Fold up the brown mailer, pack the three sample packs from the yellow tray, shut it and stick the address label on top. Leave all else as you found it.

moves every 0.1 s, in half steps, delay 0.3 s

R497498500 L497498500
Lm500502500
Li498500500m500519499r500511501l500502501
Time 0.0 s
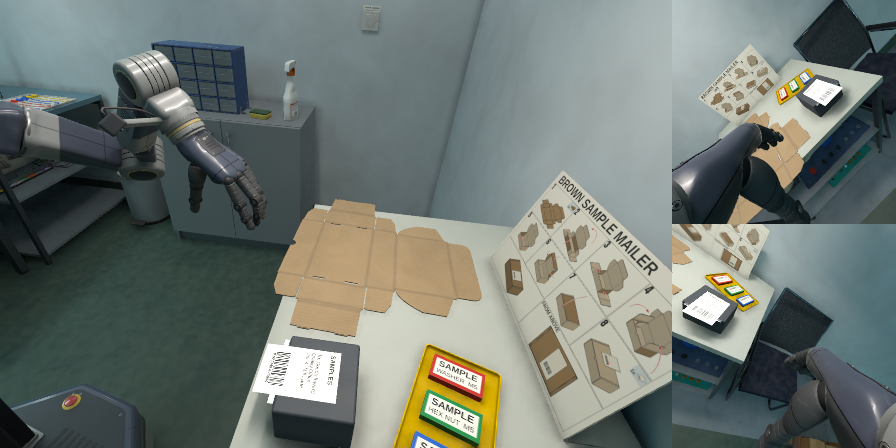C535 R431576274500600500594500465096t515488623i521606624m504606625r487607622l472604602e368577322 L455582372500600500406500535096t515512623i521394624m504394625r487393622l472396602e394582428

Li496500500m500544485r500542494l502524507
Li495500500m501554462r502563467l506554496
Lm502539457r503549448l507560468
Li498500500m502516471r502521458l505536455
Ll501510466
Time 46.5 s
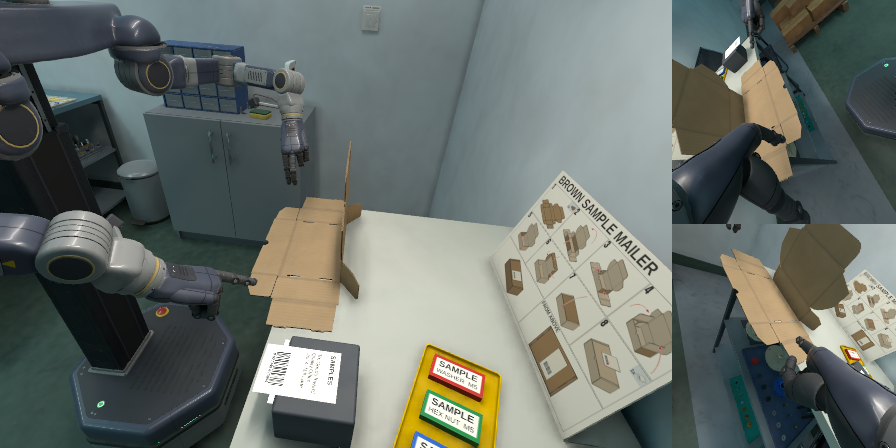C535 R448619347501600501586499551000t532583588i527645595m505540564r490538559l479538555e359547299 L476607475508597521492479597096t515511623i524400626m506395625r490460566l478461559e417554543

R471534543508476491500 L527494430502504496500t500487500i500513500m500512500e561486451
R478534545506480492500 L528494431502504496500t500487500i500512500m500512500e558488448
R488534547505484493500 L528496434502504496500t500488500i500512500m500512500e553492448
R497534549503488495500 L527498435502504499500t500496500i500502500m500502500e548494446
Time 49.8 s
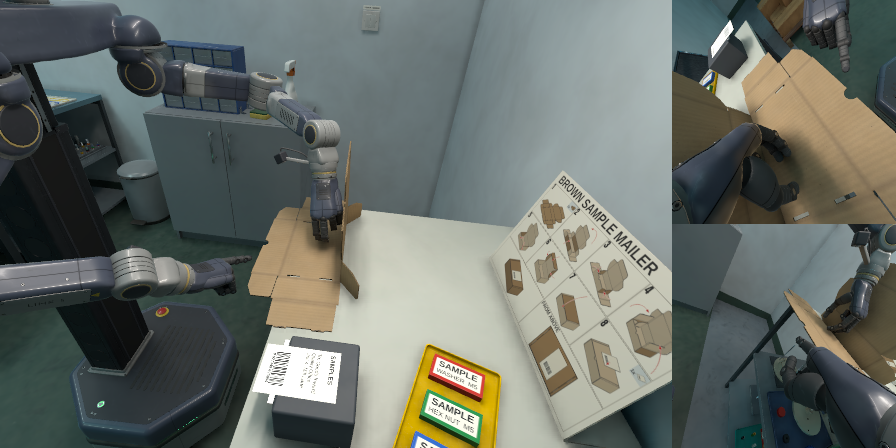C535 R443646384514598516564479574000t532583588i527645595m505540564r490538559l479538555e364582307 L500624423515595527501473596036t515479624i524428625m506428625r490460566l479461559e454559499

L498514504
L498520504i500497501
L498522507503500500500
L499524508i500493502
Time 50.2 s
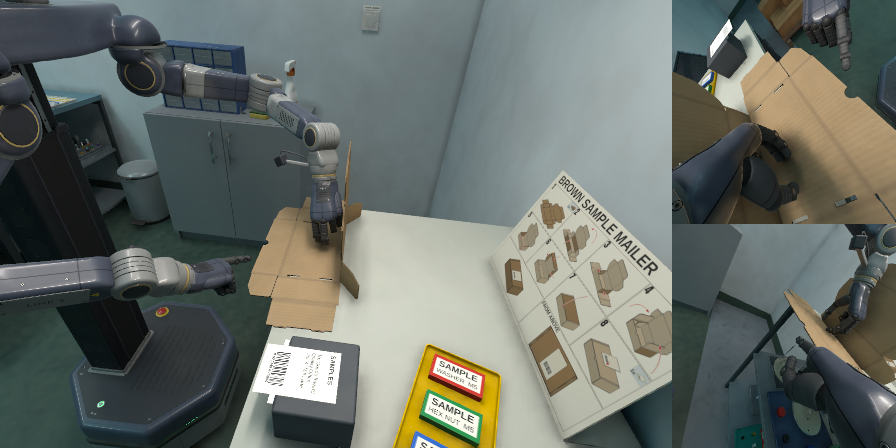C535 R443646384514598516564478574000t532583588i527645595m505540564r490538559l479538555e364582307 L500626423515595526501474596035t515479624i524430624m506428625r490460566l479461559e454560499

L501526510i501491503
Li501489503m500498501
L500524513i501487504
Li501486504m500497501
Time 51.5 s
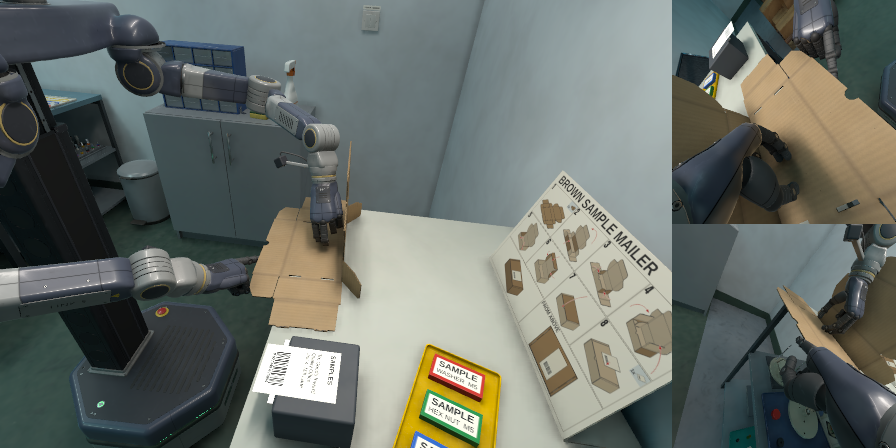C535 R452645384514598516564479574000t532583588i527645596m505540564r490537559l479538554e371583307 L500626422515596524501475597033t515479624i523434624m506428625r490460566l479461559e454561498

R526436499492502509500i495505493l498500500 Li504472501m500498500
R531440497488502513500i493505493l499500500 Li505471501
R536446493480502517500i491505492l501500500 Li505471501
R539450493476502521500i490505492l502500500 Li505471501m499500500
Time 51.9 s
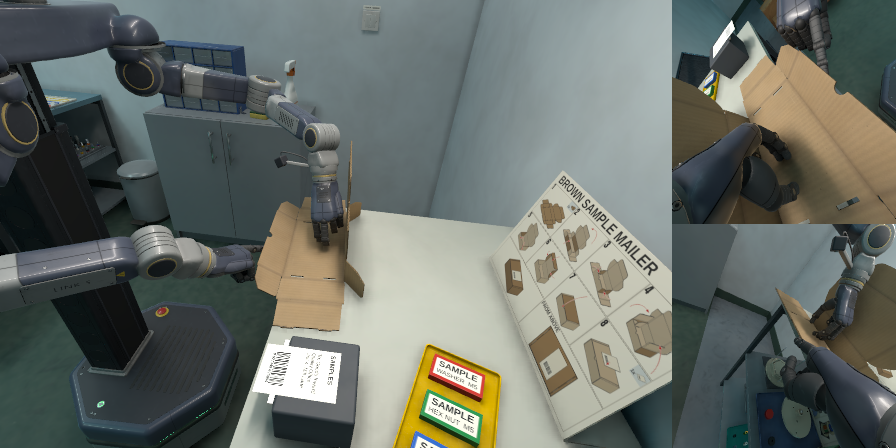C535 R455634383511599512564484575000t532583588i529643598m505540564r490537559l478538554e376580305 L501626422515596524501475597034t515479624i523433625m507427626r490460566l479461559e454561498

R540456495475502524500i490505492 Li505471501
R540462495474504525500i491505492e599434518 Li505470501m500501500
R539468496473504523500i494505492e596434529 Lm500502500
R539472496473504523500i496505493e593436542 Li505469500
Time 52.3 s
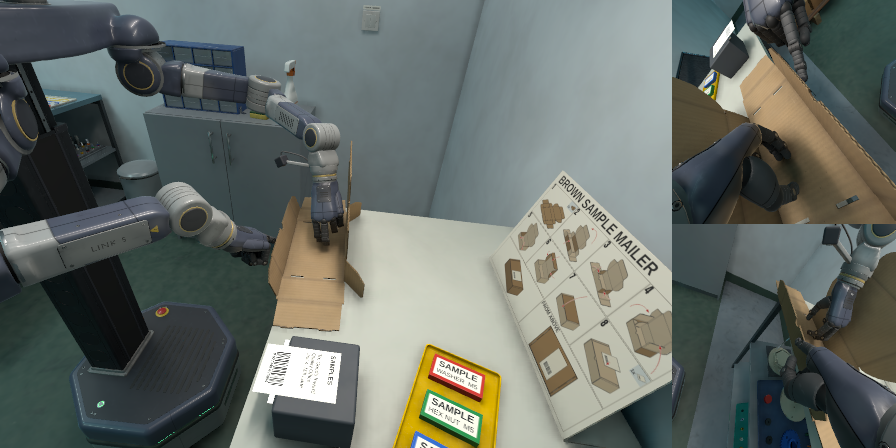C535 R461623382497600496564505577000t532583588i526643598m505540564r490538559l479538554e394570304 L501626423515596524501475597036t515479624i523432624m506426625r490460566l479461559e454561499

R536476499471504525500i499505493e587444550 Li506469500
R535480501470504523500i502505493
R534484506470504523500i504504493 L494530505i506469501
R529488507473504523500i505504493
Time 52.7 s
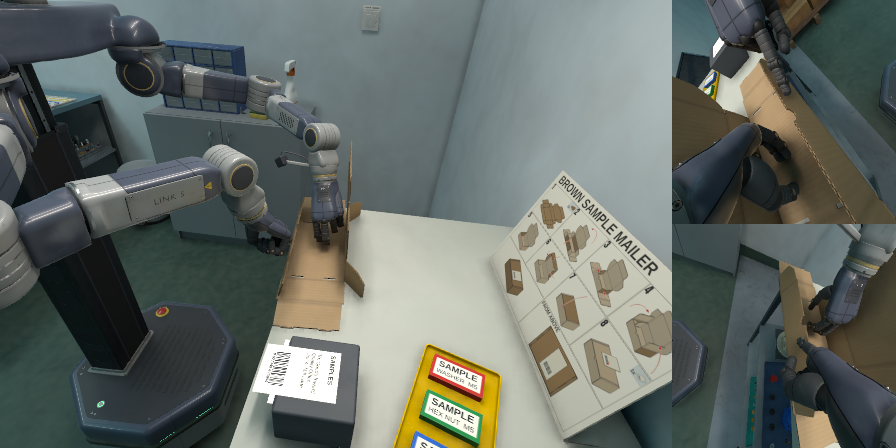C535 R467616381479595476560532573000t532583588i524646594m505540564r490538559l479538554e415556311 L501626423515596524501475597035t515479624i523431624m506427625r490460566l479461559e454561499

R524494506476504521500i502504493 Li505469501
R518504503479502515500i499505492
R514514501487500509500i494504493 Li505469500
R512524498493502504500i489502496 Li505469500
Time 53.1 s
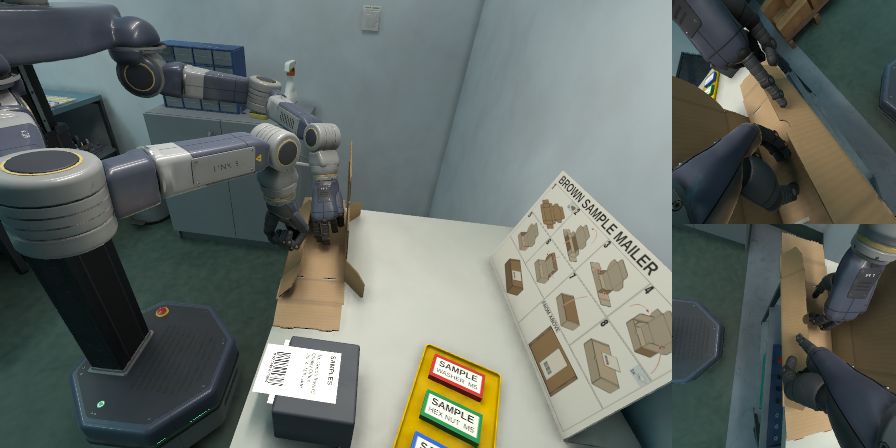C535 R473612382464583458554556563000t532583588i531648590m505540564r490538559l479538554e430549324 L501626423515596524501475597035t515479624i524431624m506427625r490460566l479461559e454561499

R512532495i485497504 Li505469500
R513536497493504504500i485488514
R515538496i485489514
R513542491i485489512
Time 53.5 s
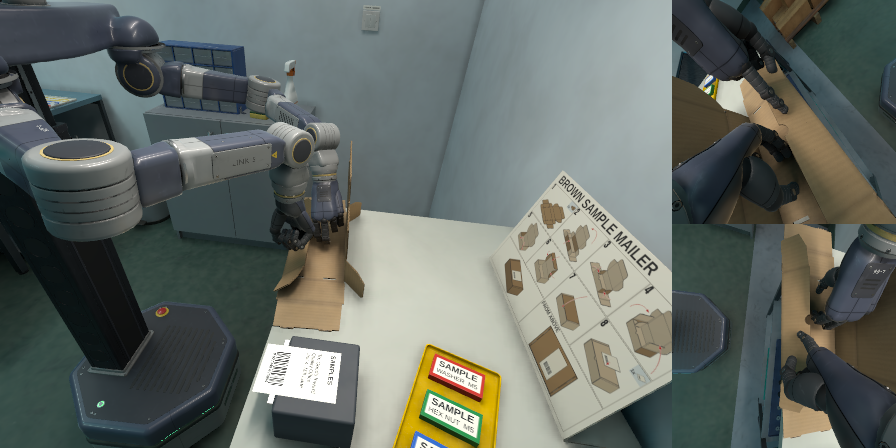C535 R474613383461580454551560561000t532583588i532650587m505540564r490538559l479538554e435548330 L501626423515596525501475597036t515479624i523430624m506427625r490460566l479461559e454561499

R510542487i485491510 L494534500i506470500
Ri485492509
Ri486493508 Li507471500
R507540486i485492509
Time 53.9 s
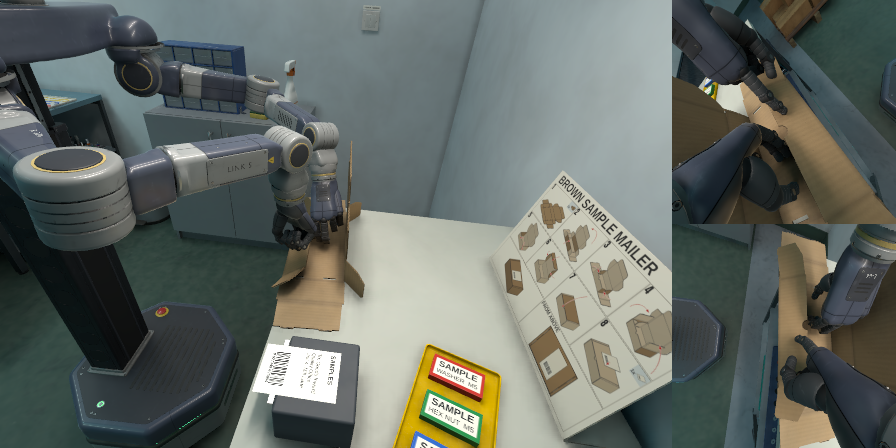C535 R476614384465584459552554566000t532583588i530644595m505540564r490538559l479538554e434550329 L501625423516596525500475597036t515479624i523429624m506428625r490460566l479461559e454561499

hold
R507540486i486498501 Li508471500
R507542484i487506492
R507544484e528498542 Li508472500
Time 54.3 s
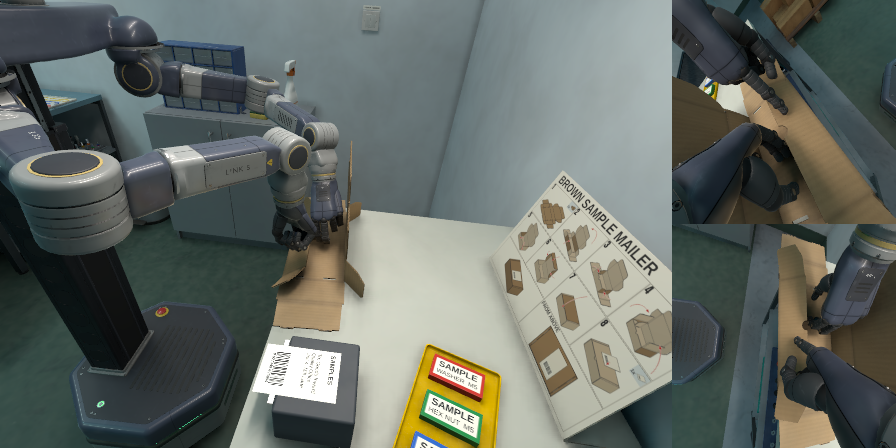C535 R476615384465585459552553567000t532583588i530643597m505540564r490538559l479538554e433551328 L501626423516596525500475597036t515479624i523429624m506427625r490460566l479461559e454562499

R508546488i487505492e528498542
R512544492i486505492e530500545 L494536500
Ri486505492e533500545
Ri486505492 L496536501i507472501
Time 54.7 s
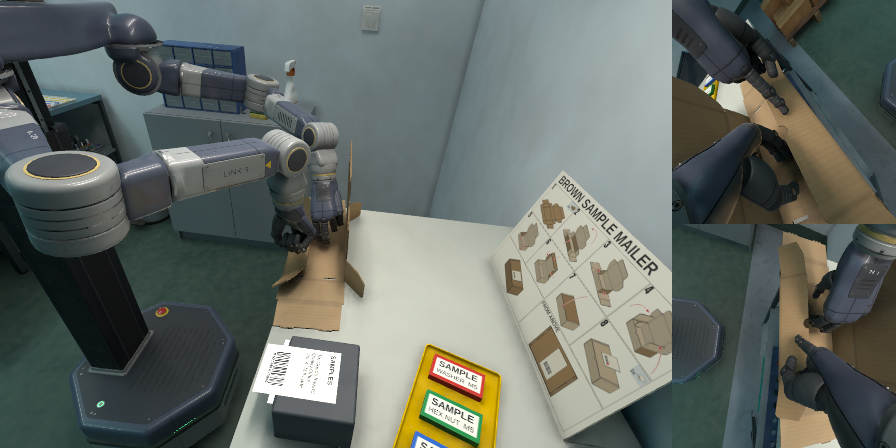C535 R476615383465585459552553567000t532583588i531647593m505540564r490538559l479538554e433551327 L501625423516595525500475597036t515479624i524429624m506428625r490460566l479461559e454561498

Ri486505492
Ri486503495 L495536504
R514538504i486502497
R514540504i486501499
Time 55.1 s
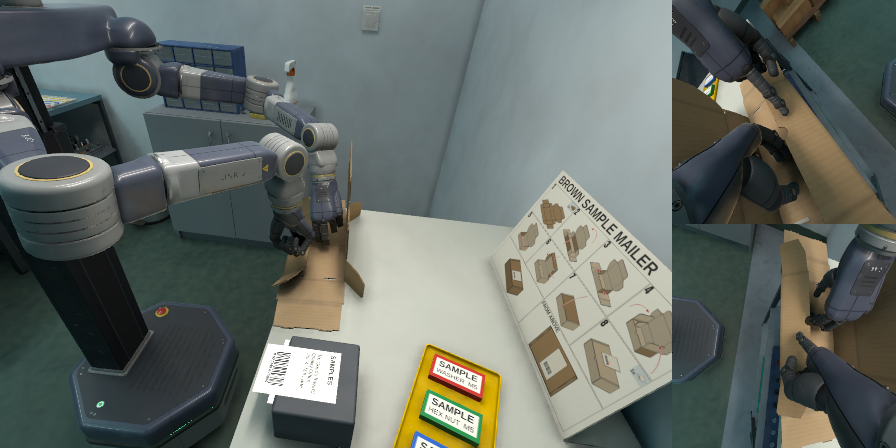C535 R475616382466585460552553567000t532583588i533650588m505540564r490538559l479538554e432551326 L501626423516595525500475597035t515479624i524431624m506428625r490460566l479461559e454562498

R514542504i486500501
R515544506i486499502
R514546504i486498503
R510506502498500501500i485498503 L510508502498500501500
Li507471500
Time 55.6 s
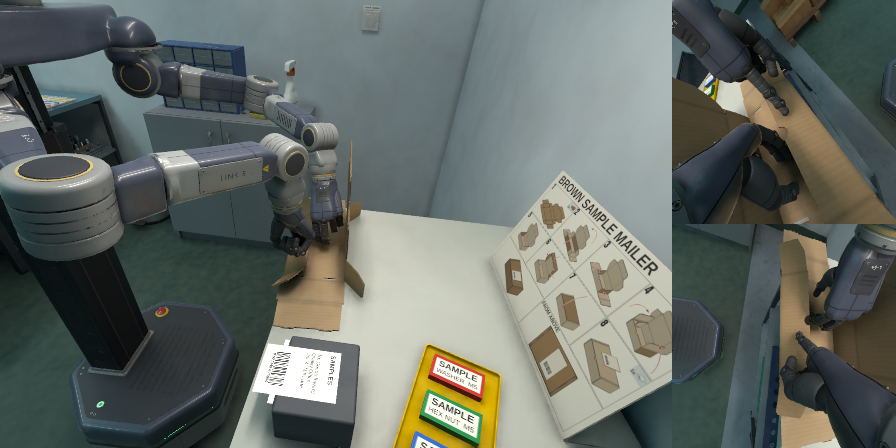C535 R475616382466585460552552568000t532583588i534649589m505540564r490538559l479538554e432551326 L501626423516595525500475597035t515479624i524430624m506428625r490460566l479461559e454562499

L503512500503500500500
Li503479499
Li502482499
R502512496 Li501484500
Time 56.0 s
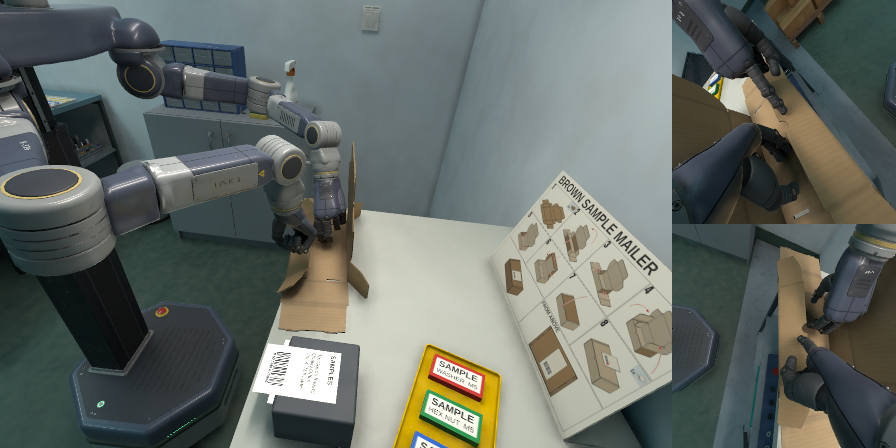C535 R477617383470589465552546573000t532583588i525647593m505540564r490538559l479538554e430553323 L503625424516596523499477597039t515479624i527422626m506428625r490460566l479461559e454562500

R503514495 Li500485500
R501520492491504505500 Li500486500
R499524490i495499501 Li500487500
R499524490 Li500488500
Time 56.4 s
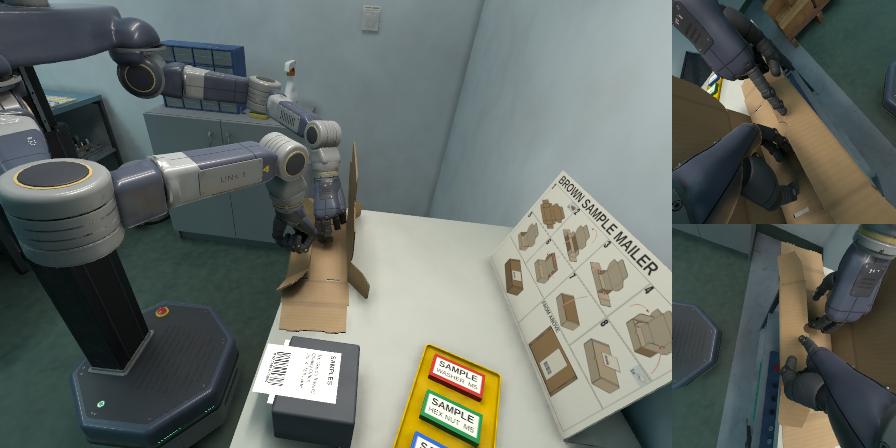C535 R477616383469587463552549571000t532583588i524648591m505540564r490538559l479538554e431552325 L502625424516596524499476597040t515479624i526421626m506428625r490460566l479461559e454562500

R499524490 Li500489500
R498524488
R498522488 Li501490500
Li501490501
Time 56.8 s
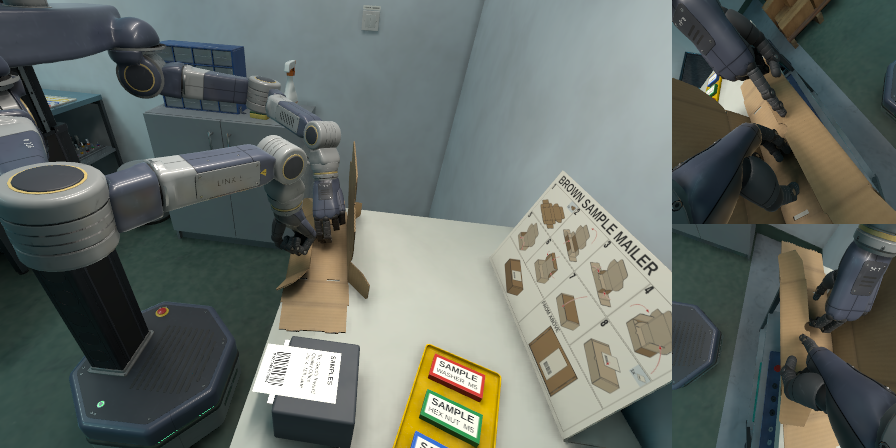C535 R476617382469588464552547571000t532583588i525650588m505540564r490538559l479538554e430553324 L502625423516596524500476597039t515479624i524423626m506428625r490460566l479461559e454562499

Li501491501
R502518493 Li501491501
Li501492501
L501508502t500503500i501488500m500496500
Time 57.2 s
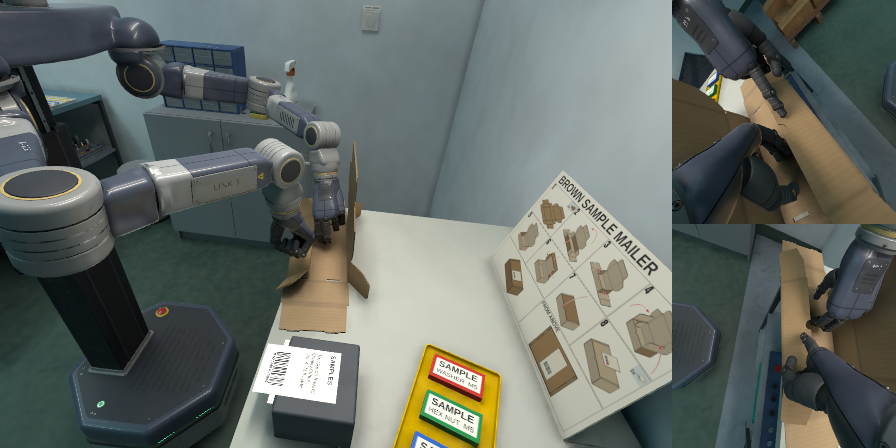C535 R476618382470588464552547572000t532583588i525652585m505540564r490538559l479538554e429554323 L502625423516596524500476597039t515479624i524424626m506428625r490460566l479461559e454562499

R500520494 L503486503
R500522494 L498464504i500488500
R499518496 L485454510503498500500i499502500
R496506498 L466458516503496500500i499507500e497470524
R493504501 L453466519501496502500i500509499e490474535
R494508500 L448478523501496502500i500506499
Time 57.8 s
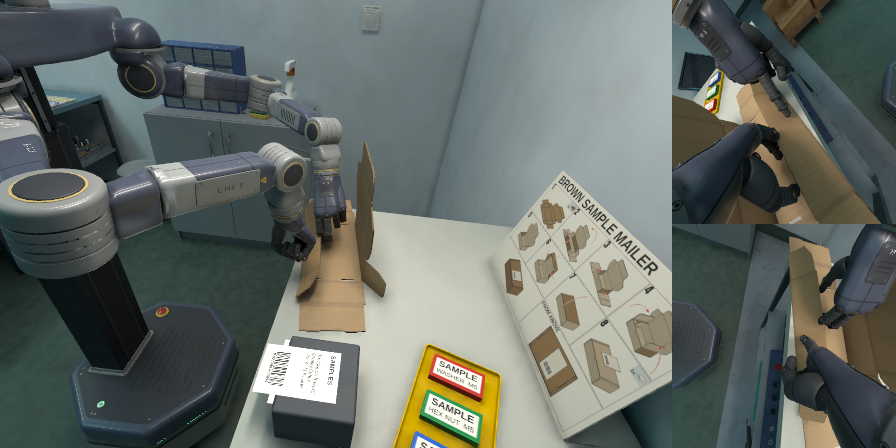C535 R477620381468587463552549570000t532583588i521648590m505540564r490538559l479538554e430554323 L502621423516596524500475597048t515482624i524413626m506424625r490460566l479461559e454560500

R497510500 L453496519501496502500
R500510500 L462512514i500502500
R500510500 L477524507
R499508498 L488524502
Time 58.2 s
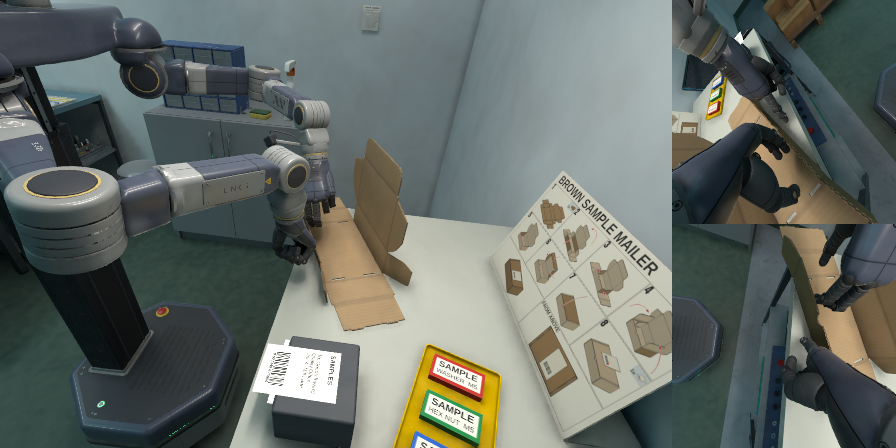C535 R476622381466585460552552568000t532583588i520647592m505540564r490538559l479538554e431554325 L494614427514595526497474597044t515482624i524422625m506424625r490460566l479461559e452555507

L496516501
hold
hold
hold
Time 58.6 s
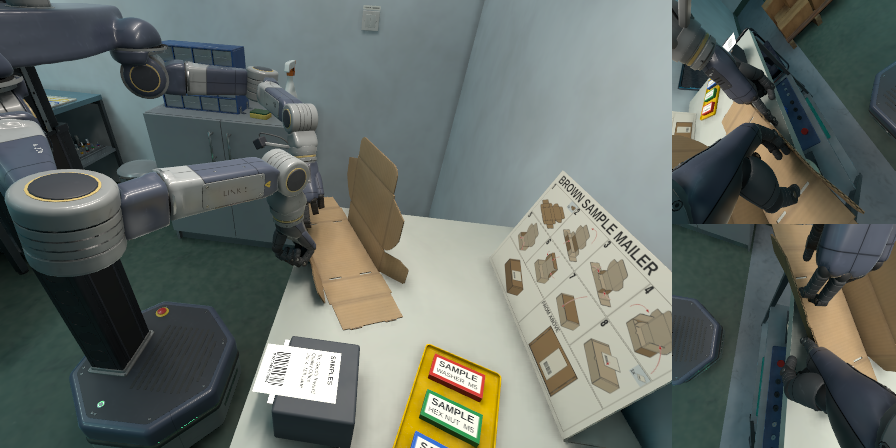C535 R476623381467586461552551568000t532583588i520647592m505540564r490538559l479538554e431555324 L488617429514595526496474596043t515482624i524424625m506424625r490460566l479461559e450557510

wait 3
L499502498
Li500499500
hold
hold
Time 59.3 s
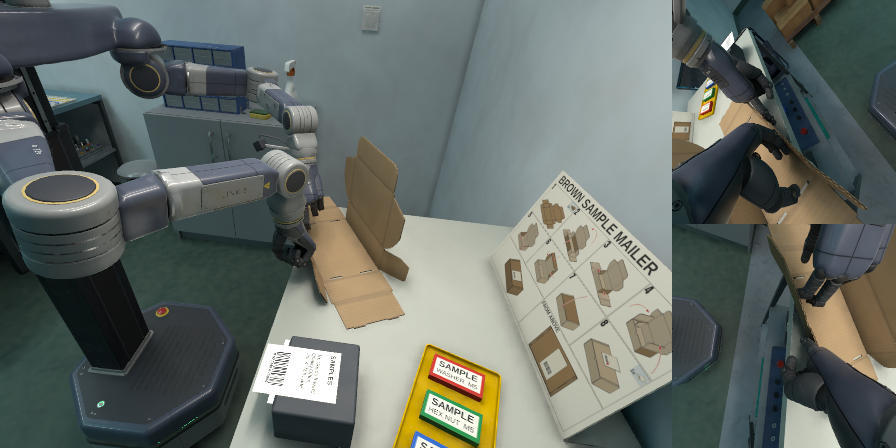C535 R476623381467586461552551569000t532583588i520647592m505540564r490538559l479538554e430555324 L488618429513595527496474596043t515482624i524425625m506424625r490460566l479461559e450557510

R488484486
R478462471497502503500 Li501499500
R483442462497506500500e477466473
R492430460499512498500e479456476 L498498501501498502500
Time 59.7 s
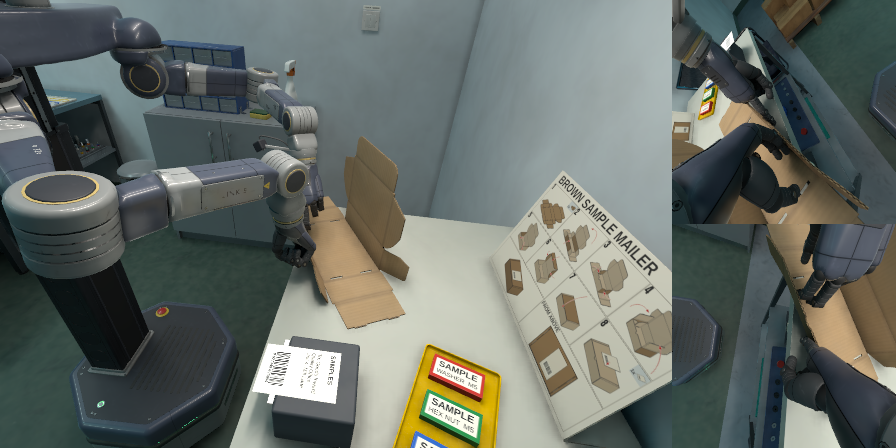C535 R476623380467586461552551569000t532583588i520647591m505540564r490538559l479538554e430555324 L488619429513595527496474596043t515482624i523424625m506424625r490460566l479461559e450557510

R505424456500518497500 L506508500501498507500
R518426456502522496500 L516518500500498513500i499500500
R537440460504526492500 L521520498500498516500
R548466467505528488500 L520522499500498516500e509510471
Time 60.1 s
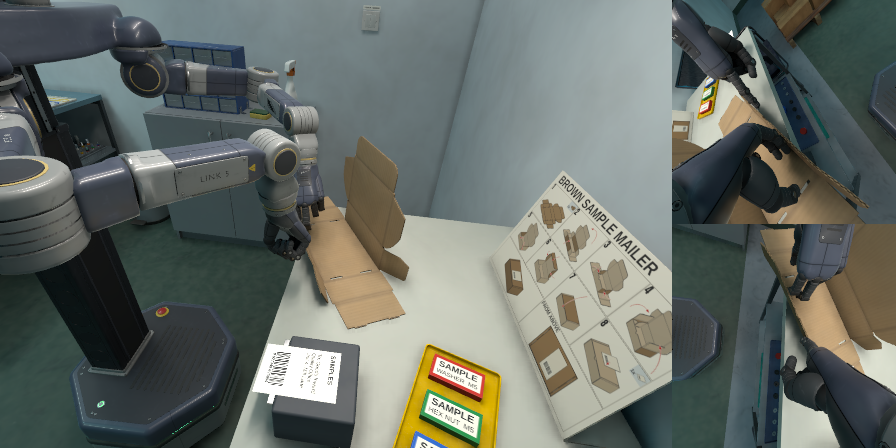C535 R474610372465586463557551565000t532583588i520647592m505540564r490538559l479538554e425548318 L488619429512596527496473596044t515482624i524423625m506424625r490460566l479461559e450557510

R559486474508528485500 L510512499499498508500
R566498478510530484500 L501502502
R568506481509530482500e509510508
R568510484509530482500e509510508 L498498501500500500500
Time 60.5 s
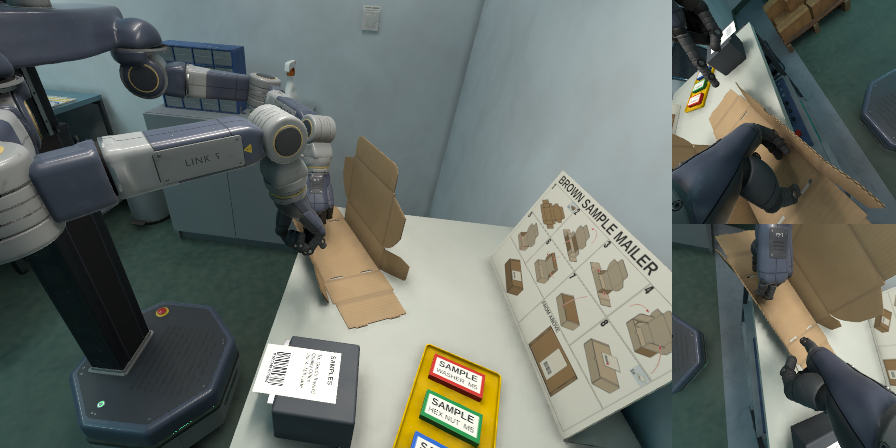C535 R483599364465590473572544554000t532583588i520647592m505540564r490538559l479538554e422544315 L493623429501596527498473596044t515482624i523423625m506424625r490460566l479461559e452560505

R569514489509528482500e516516513
R569522494507526484500e518520519
R569532501506524485500
R572540510504522483500
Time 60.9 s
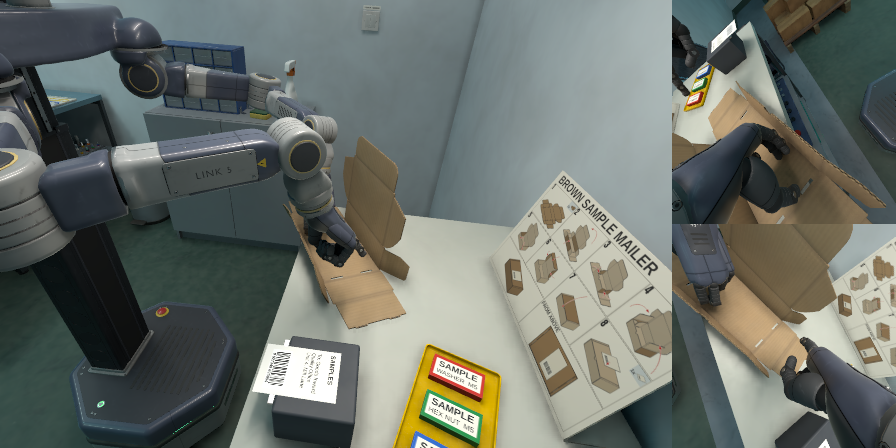C535 R498601361472595487587531538000t532583588i520647592m505540564r490538559l479538554e423546316 L492623429500596527497473596044t515482624i523423625m506424625r490460566l479461559e452560504

R571548519503518485500 L498500501
R571554521503516485500
R572556523503516485500e539530556
R566552522501516486500
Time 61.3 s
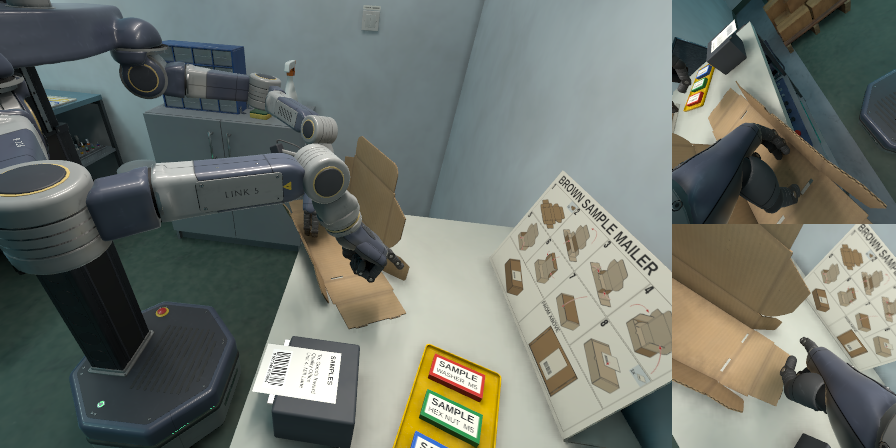C535 R515609361481598496595519523000t532583588i520647592m505540564r490538559l479538554e428551321 L492623429500596527497473596044t515482624i523423625m506424625r490460566l479461559e452560504

R540532516501510492500
hold
R498500501
hold
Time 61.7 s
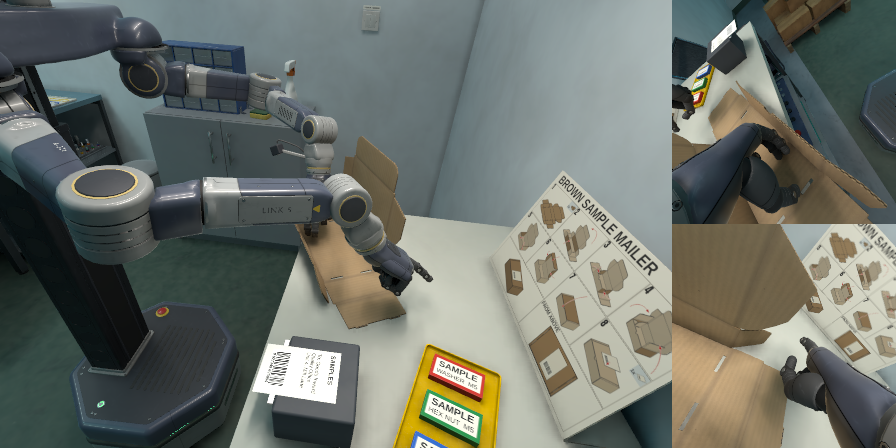C535 R530620366490599500599510512000t532583588i520647592m505540564r490538559l479538554e436557333 L493624429500596527497473596044t515482624i523423625m506424625r490460566l479461559e452560504

R498500501499500498500
hold
R497498503i501491511
Ri503494508
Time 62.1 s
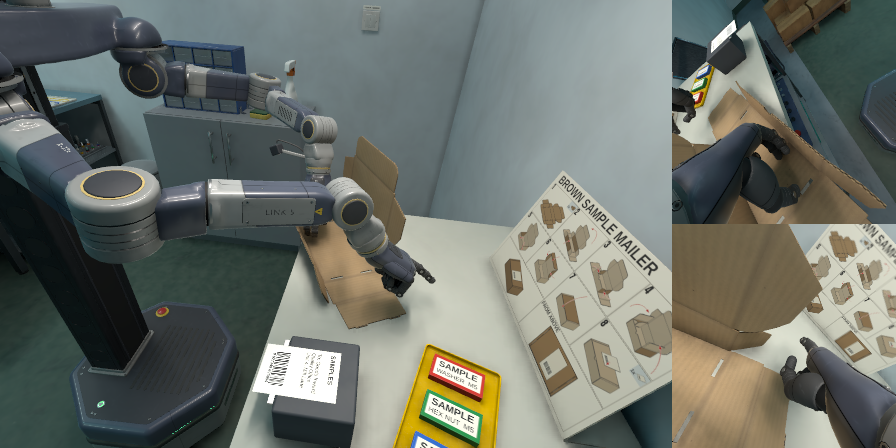C535 R531621366491600499599509511000t532583588i520647592m505540564r490538559l479538554e437558334 L492623429500596527497473596044t515482624i523423625m506424625r490460566l479461559e452560504

Ri503495507
Ri502494507
Ri501493507
Ri500491508
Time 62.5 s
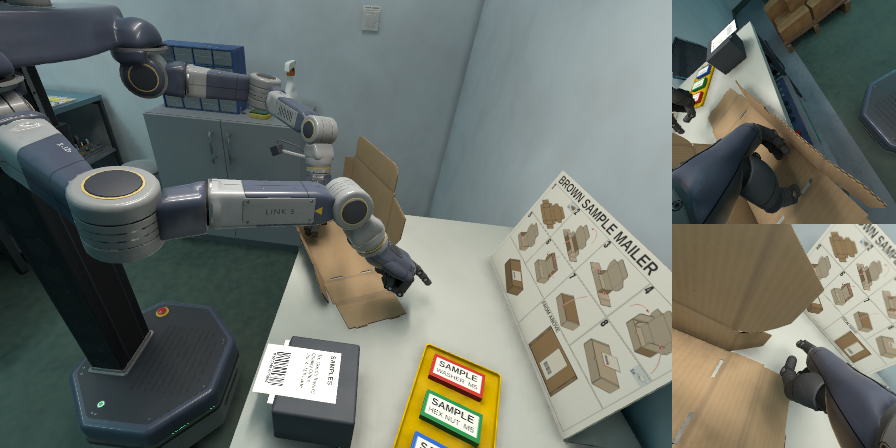C535 R531621366491600499599509511000t532583588i522641600m505540564r490538559l479538554e437558334 L492624429500596527497473596044t515482624i523423625m506424625r490460566l479461559e452560504

Ri500491507
Ri499492506
Ri499493505
Ri499493505
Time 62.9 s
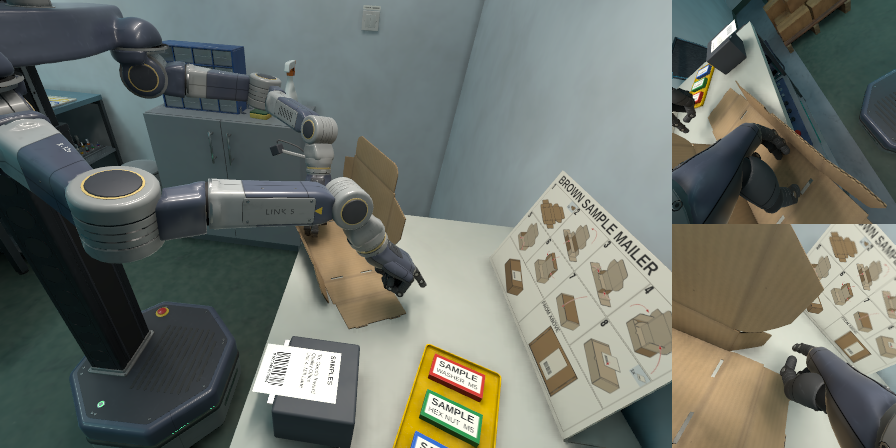C535 R531621366491600499599509511000t532583588i523632609m505540564r490538559l479538554e437558334 L492624429500596527497473596044t515482624i523423625m506424625r490460566l479461559e452560504

Ri500493505
Ri500491505
Ri500489506
Ri499490505
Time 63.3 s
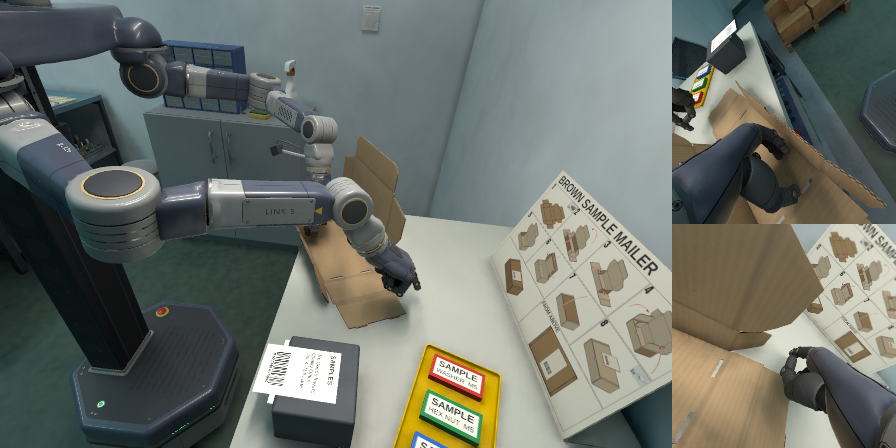C535 R531621366491600499599509511000t532583588i522622616m505540564r490538559l479538554e437558334 L492624429500596527497473596044t515482624i523423625m506424625r490460566l479461559e452560504

Ri499492504
R496498501
hold
R496498498
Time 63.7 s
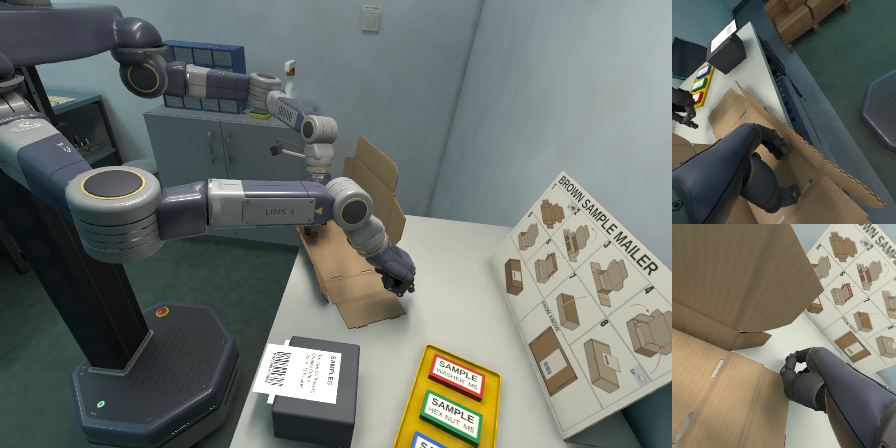C535 R531621366491600499599509511000t532583588i521610623m505540564r490538559l479538554e437558334 L492624429500596527497473596044t515482624i523423625m506424625r490460566l479461559e452560504

hold
hold
R497510503 L497500500500502500500
R497524503 L494502500500504500500
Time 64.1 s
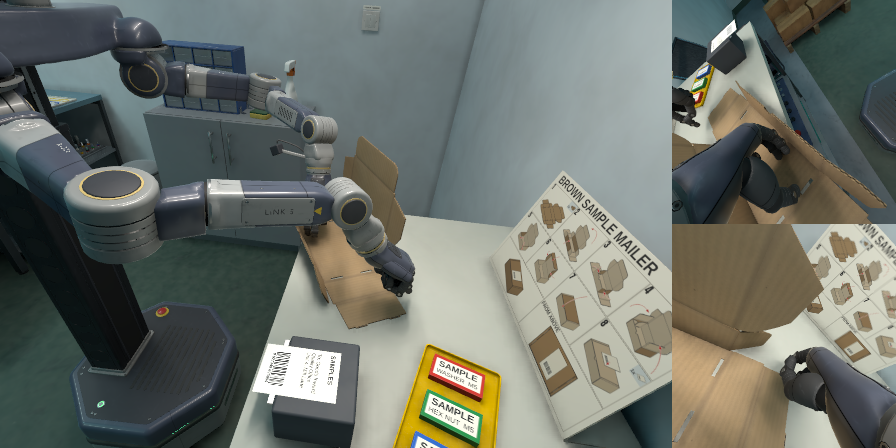C535 R531621366491600499599509511000t532583588i521606624m505540564r490538559l479538554e437558334 L492624429500596527497473596044t515482624i523423625m506424625r490460566l479461559e452560504

R494530502499500498500 L493502498500504500500
R492526499 L493502498500504500500
R481516493 L492502499
R471504488 L487500500
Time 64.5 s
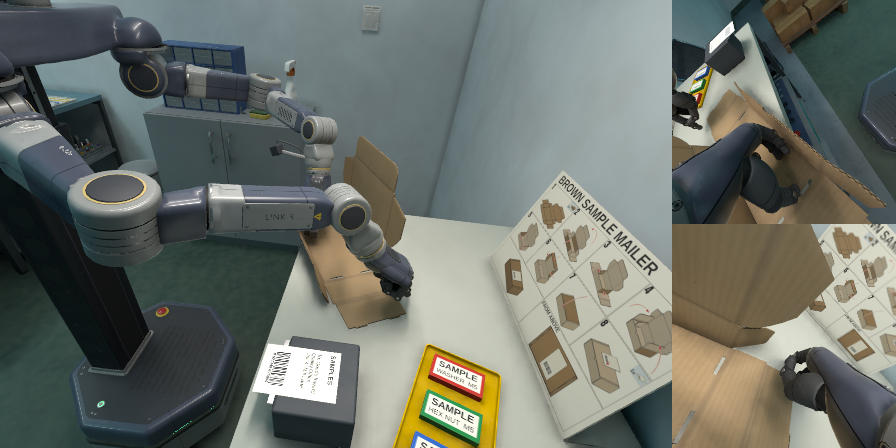C535 R531624367491600499599509511000t532583588i521606624m505540564r490538559l479538554e437560334 L492624429501596527499473596044t515482624i523423625m506424625r490460566l479461559e452560504

R463498481500500503500i500497501e480494470 L487498503
R459498482i500492503 L487498503
R458496481500500506500i501492503 L490500506
R455498481i501492503 L490500506
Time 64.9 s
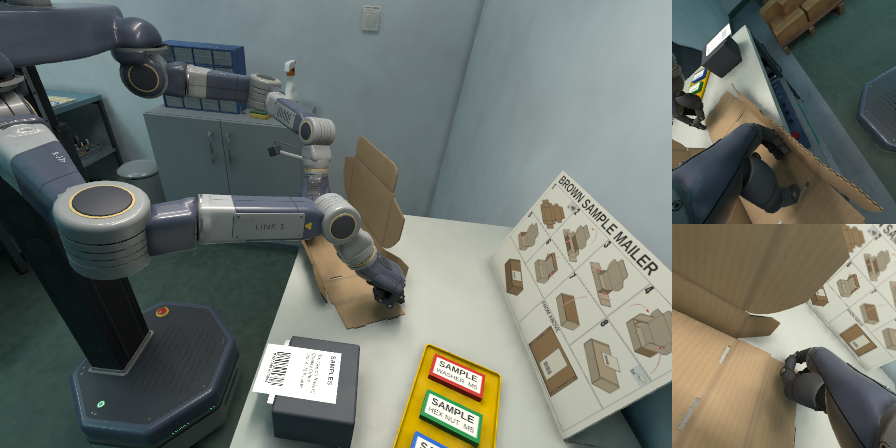C535 R526627365492600499599508511000t532583588i521608623m505540564r490538559l479538554e434562331 L490624428501596527501473596044t515482624i523423625m506424625r490460566l479461559e452561505

R453498479500500506500i501490503 L490498506
R452498480500500506500i500492502 L489498509
R452498483500500506500i500494502e474492472 L489498509
R451498486500500506500i499498501 L489500509
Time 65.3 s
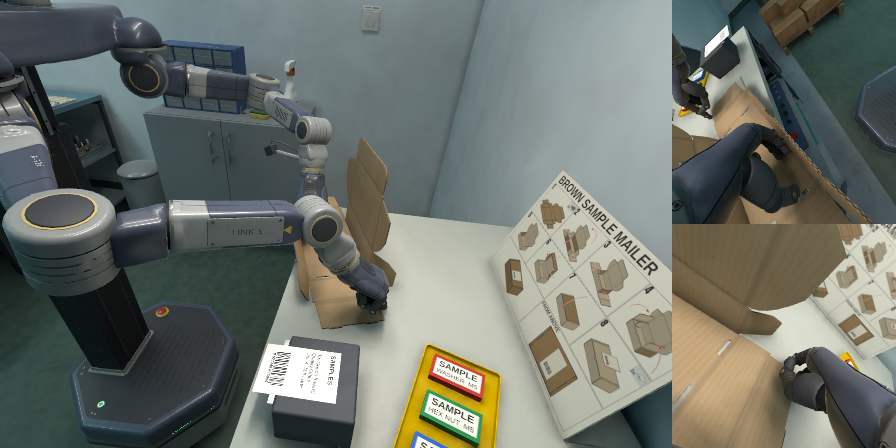C535 R517626360489599498599511511000t532582590i521604625m505540564r490538559l479538554e428561323 L488624429501596527501473596044t515482624i523423625m506424625r490460566l479461559e451561506

R451498486500500506500i499500500 L492500509
R451498486500500506500i499500500 L491498508
R453498490500500506500i500502499 L489498509
R455496493500500506500i502503499 L491498511
